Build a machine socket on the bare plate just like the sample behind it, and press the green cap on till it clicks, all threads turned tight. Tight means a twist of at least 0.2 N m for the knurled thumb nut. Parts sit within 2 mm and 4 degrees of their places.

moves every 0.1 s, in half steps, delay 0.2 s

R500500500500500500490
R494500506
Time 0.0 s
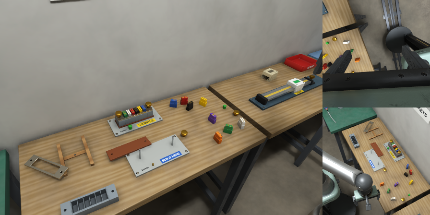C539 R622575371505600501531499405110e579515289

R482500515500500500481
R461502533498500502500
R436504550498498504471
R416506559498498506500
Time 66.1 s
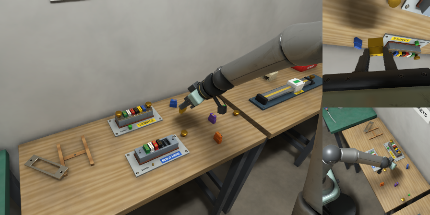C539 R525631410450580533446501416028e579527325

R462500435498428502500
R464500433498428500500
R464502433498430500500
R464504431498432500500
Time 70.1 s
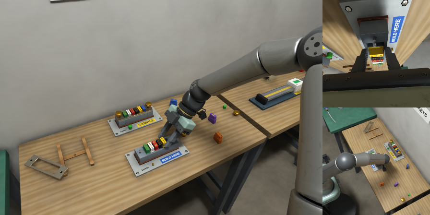C539 R507646378448581472548500412038e580538341

R502462514500506500500
R503470534500520500500
R504484554500536500500
R506494564500552500500
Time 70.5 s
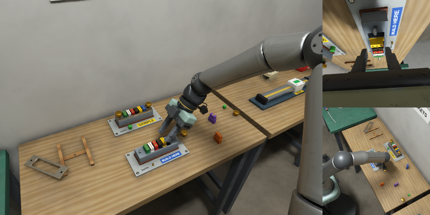C539 R507638380447581474544500410038e580535337

R506496568500562500504
R506498568500568502500
R508500570500572502500
R510500568500572500500
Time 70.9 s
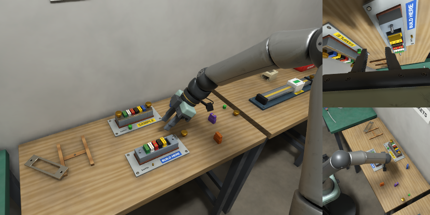C539 R508636395441581498504500400042e580533335

R512500564500572500505
R512502562502574500500
R514504562502572500500
R512506558500568498500
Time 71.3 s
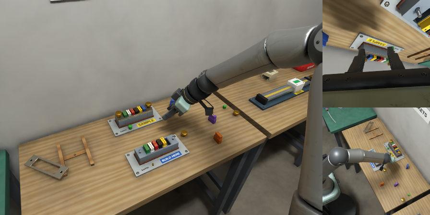C539 R511636410448580529450499414047e573530332

R512504554500564498500
R510504550502558500500e402508485
R515508546502556500500e398516487
R515508546500556498500e384528484
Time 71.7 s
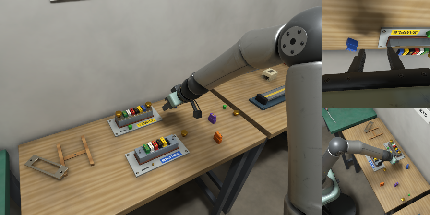C539 R514637422470580551414499449047e554531329

R513510548500558498500e366546484
R516514555500560498500
R512514552502552498500
R511516544502542498500
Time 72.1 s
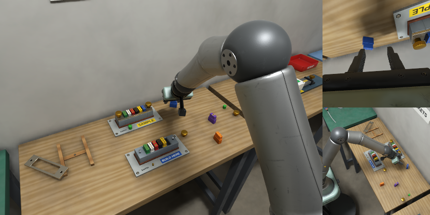C539 R518640435498580559400499497047e527540327

R509516532500526498500
R503516520500512498500
R502510508
hold
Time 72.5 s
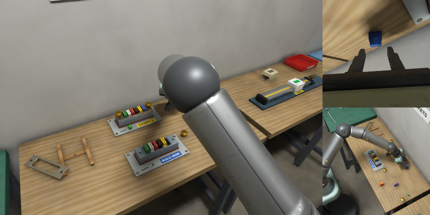C539 R520643443511580559402500519047e513553328

hold
R502508504
R502518510
R502524510
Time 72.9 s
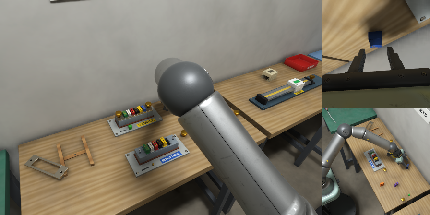C539 R520644443512580559402500519047e513554329

R502526508500500502490
R502522504
R502512502
R500504500
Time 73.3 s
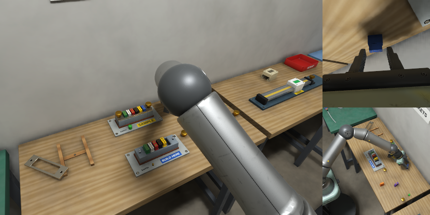C539 R520649445511580559402500519037e513556332

hold
R500500500500500500463
hold
hold
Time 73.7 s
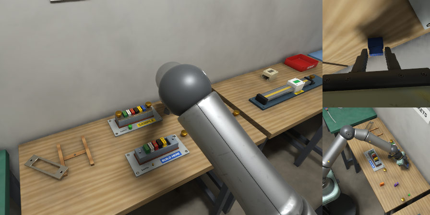C539 R520650445511580559402500519028e513557333

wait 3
R500486500
R498470498500496500500
R496454484500480500500
R493450466500460500500
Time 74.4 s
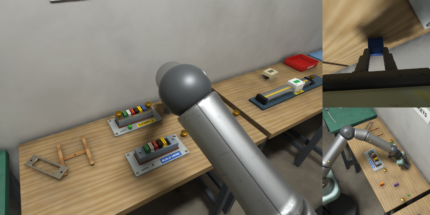C539 R520647445510580559402499517028e514555331

R489454452498444502500
R486466444498434500500e642418498
R486472442500432500500e636440500
R484478441500432500500e626460502
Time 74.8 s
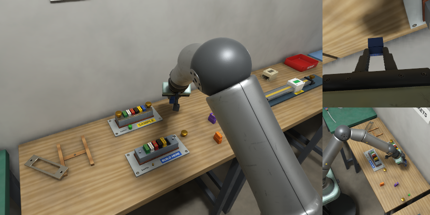C539 R518637435487580558402500478028e539536329

R484482441500430502500e612474503
R484484435498426502500
R486486434498424502500
R488490432500424502500
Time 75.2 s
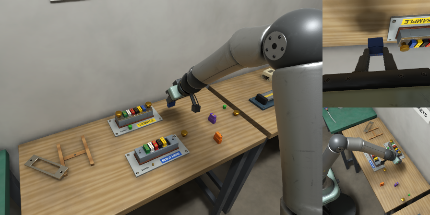C539 R514633421459580544427500432028e563529329

R490490430500424502500
R490492428498424500500
R492494426498424500500
R494496422498424500500
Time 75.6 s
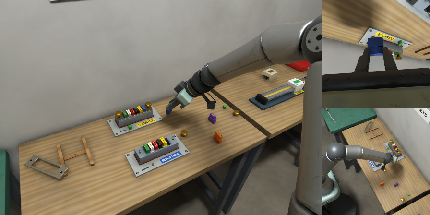C539 R512630406442580515477501403028e573529330

R496498422498428500500
R496498426498434500500
R498500432498446500500
R500502438498462500500
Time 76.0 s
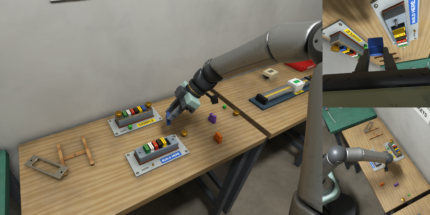C539 R511629391442580486525501403028e575531332

R499518456498478500500
R501538482
R498544498
R500532502
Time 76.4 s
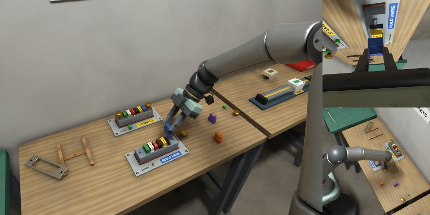C539 R511632380448580471548500412028e575531333

R500518500
hold
hold
hold
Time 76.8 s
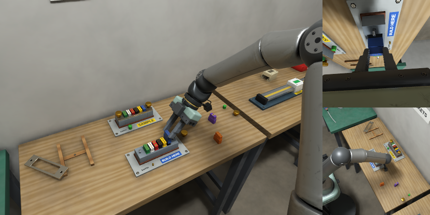C539 R511638380448580471548500412028e575533336

R500502500
R500504500
R500506500
R500508500
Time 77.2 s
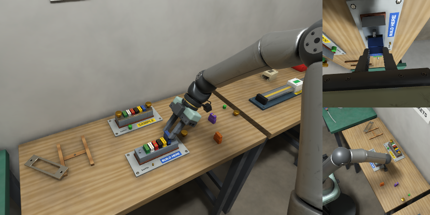C539 R511639380448580471548500412028e575534336

R500510500
R500512500
R500512500
R500510500
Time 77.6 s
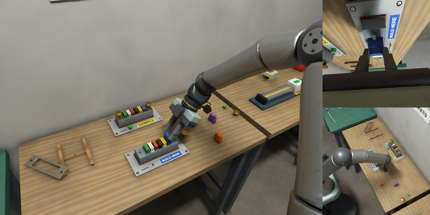C539 R511641380448580471548500412028e575535337

R500510500
R500510500
R500510500
R500510500
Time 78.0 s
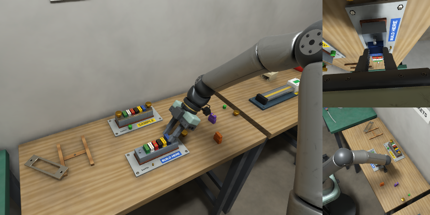C539 R511643380447580471548500412028e575536339

R500510500
R500510500
R500508500
hold
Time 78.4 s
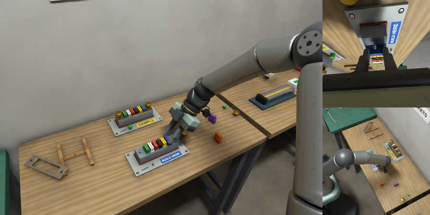C539 R510645380448580471548500412028e576537340

hold
R500502500500500500510
hold
hold
hold
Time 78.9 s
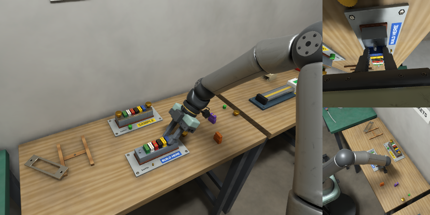C539 R511646380447580471548500412038e576537340

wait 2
R500486500
R500472500
R496462498
R486462496500502500500
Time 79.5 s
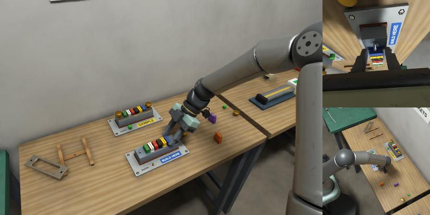C539 R510644380447580471548500412038e576536339

R456472489500506500500
R427484482500510500503
R405492477502516500500
R393496475502524500503e449490482
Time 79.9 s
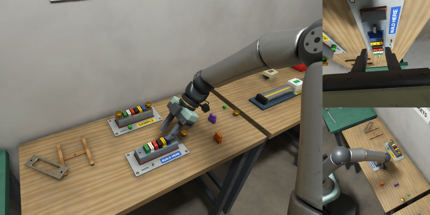C539 R504637378447580473545500411038e572532335

R387498473502528498500
R385500472504530498505
R387502475504532498500
R389504477504532498504
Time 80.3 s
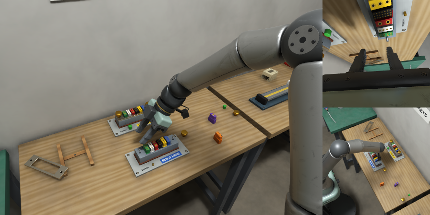C539 R480636372443581484528501404049e560531331

R389504475504532498500
R389506475504534498500
R391510475504532498500
R393512475504530498500
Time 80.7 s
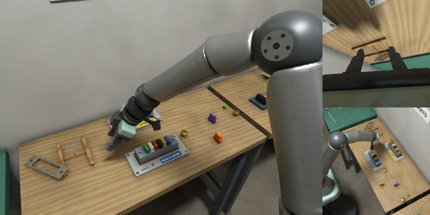C539 R455637367443582501503503400053e543532325

R393514477504530498500
R393518475502530498500
R397522475502528498500
R407524477502524496500
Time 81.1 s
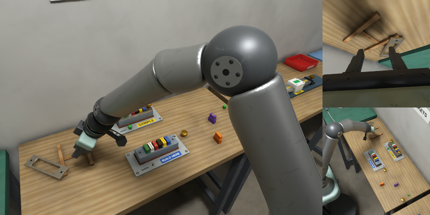C539 R430640361446583516480505402053e520537312

R423526482502518498500
R440526486502510500500
R462522493502506500500
R478518495
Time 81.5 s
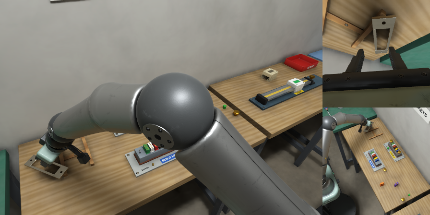C539 R411645356451583525465507407053e502548300

hold
hold
R500500500
hold
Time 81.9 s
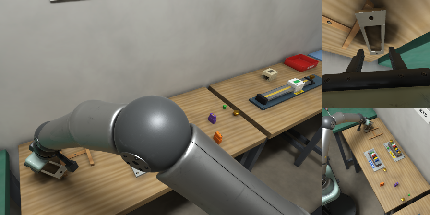C539 R407648355451583526463507407053e499551299

hold
R498506504
R496516506
R494524506500500498500
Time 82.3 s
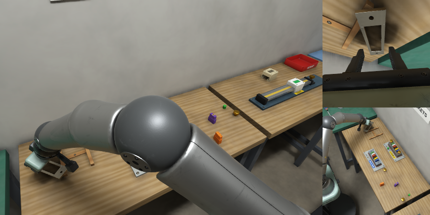C539 R406648355451583526463507407053e499551299

R496526504
R498522502
R498512502
R500506500
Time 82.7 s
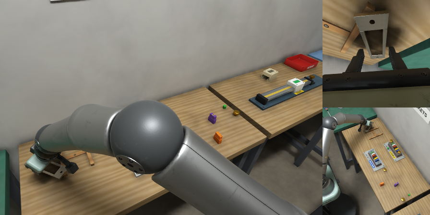C539 R405654357452584526463508407053e497554300

hold
hold
R500500500502500500460
R500500500502500500460
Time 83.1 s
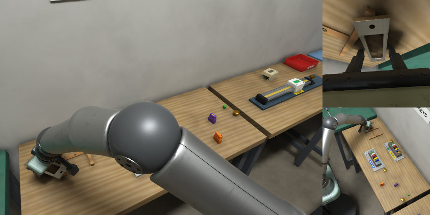C539 R405655357452584526463508407053e497555301

R500500500500500500460
R500500500500500500490
R500500500500500500490
R500500500500500500490
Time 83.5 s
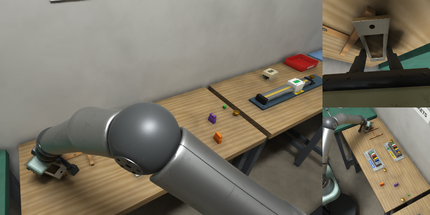C539 R405655357452583527463508407043e496555300

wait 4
R500488500e500496490
R502472500
R520456503500496500500
R544448509500492500500
R572450516498484502500
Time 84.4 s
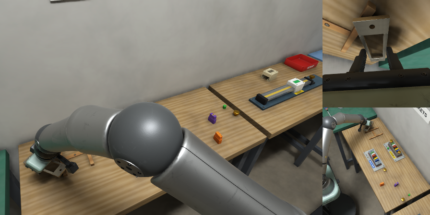C539 R408648357451583526465509407043e499551299

R591458519496476502500
R601468521496470502500
R603476519498468504500
R605482519496468504500
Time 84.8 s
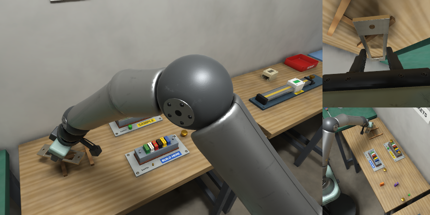C539 R426640361447583516480507402043e519538312

R609484519496466502500e604476559
R609488519496464502500e597484547
R609492519496464502500e589492539
R609496519494466502500e579496532
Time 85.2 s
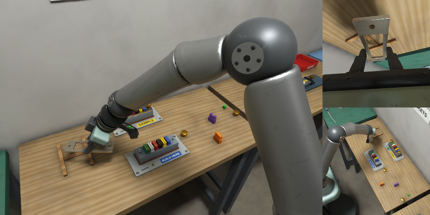C539 R450636365443582501506505400043e542532325

R611498519494466502500e569498526
R611500519496466502500
R611502519496468502500
R605506519496472500500
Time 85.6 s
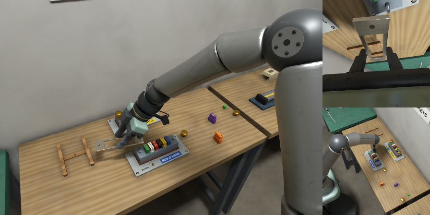C539 R474635369444581483531502405043e559531331

R595510519496478500500
R578512516496486500500
R560514512498492500500
R534516507
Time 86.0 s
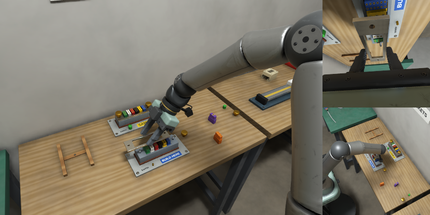C539 R495637373447580472546500411043e568532334

R514516502500498498500
R504510502
hold
R500500500
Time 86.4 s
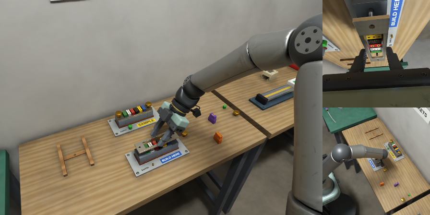C539 R500640374448580471549499413043e570533336

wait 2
R500502500
R500504500
R500506500
R500508500
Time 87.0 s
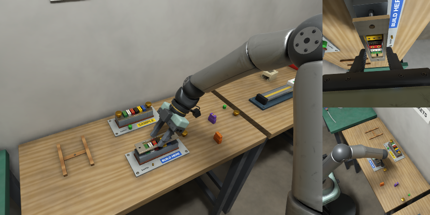C539 R500641374448580471548500412043e570533336

R500510500
R500510500
R500510500
R500510500
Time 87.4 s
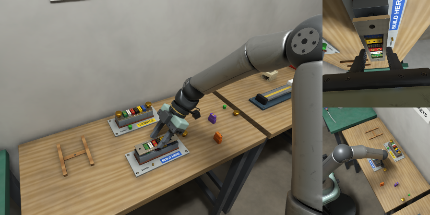C539 R500643374448580471548500412043e570534337

R500510500
R502508500
hold
hold
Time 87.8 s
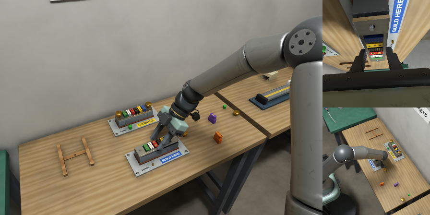C539 R500645374448580471548499413043e570535338

R500502502
hold
R498500502
R500498502
hold
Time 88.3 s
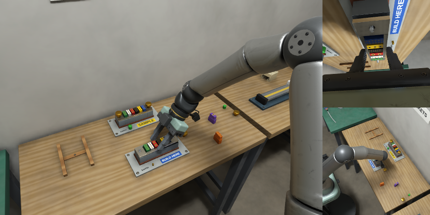C539 R500645374448580471548499412043e570536339

hold
R500500500
hold
hold
R502500498500498500500
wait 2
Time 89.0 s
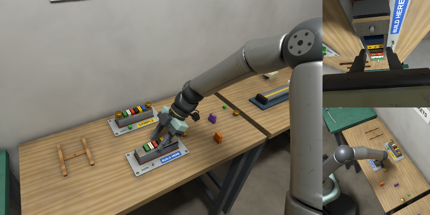C539 R500645374448580471549499413043e570536339

R500500498
hold
R502500498
hold
R502500500
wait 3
R500502500498500502500
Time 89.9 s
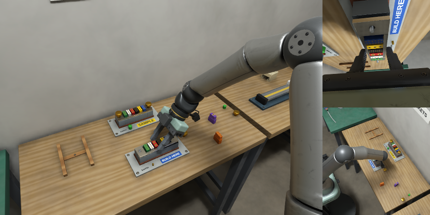C539 R500645374448580470549500413043e570536339

R500504500498500504500
R500506502
hold
R500502500
hold
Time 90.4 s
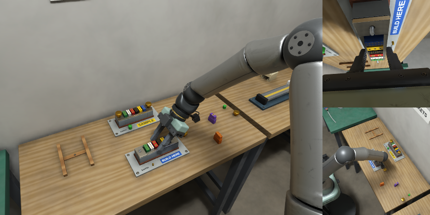C539 R500646374446579470549500413043e571537340

hold
R500502500500502500510
hold
hold
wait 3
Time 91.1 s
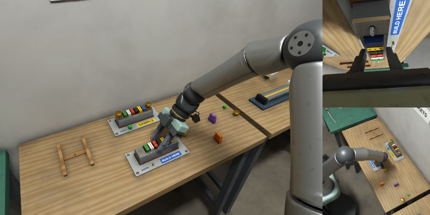C539 R500646374446579470548500412043e571537340

hold
hold
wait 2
R500486500
R502470502
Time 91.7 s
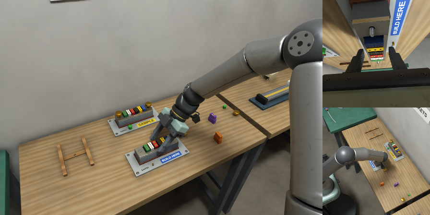C539 R500646374446579470548500412053e571537340

R512466506
R526468515500502498500
R553476534502506494500
R578486552506510488497
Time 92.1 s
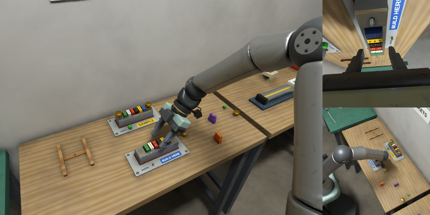C539 R503639376446579471547499412053e572533336

R596494565508514484500
R602498567509516480500
R606500569509518476500
R606502569509520474494
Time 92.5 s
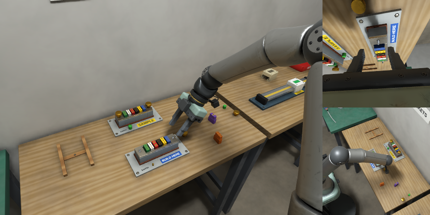C539 R526637391455587482537499407050e576532333

R608504569509520474500
R608508567509520474500
R608510567507520472500
R606510567507520472500
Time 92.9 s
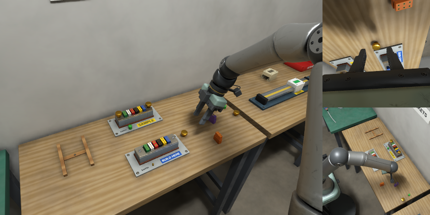C539 R547638404469595492524499403044e577532334

R606514567505520474500e493524530
R606516567503520476500
R600520563503518476500
R596522557503514478500
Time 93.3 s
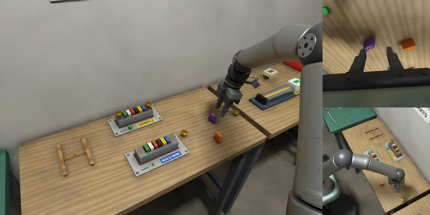C539 R571641419487599498508499400044e577538341

R579524548502510486500
R559524538500508490500
R537520523
R520514513
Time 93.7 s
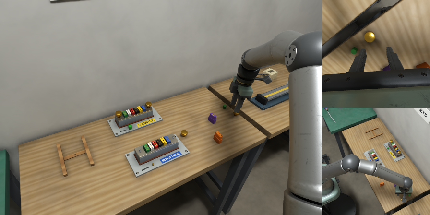C539 R589646430499600500499500400044e580547350

R510508506
hold
hold
hold
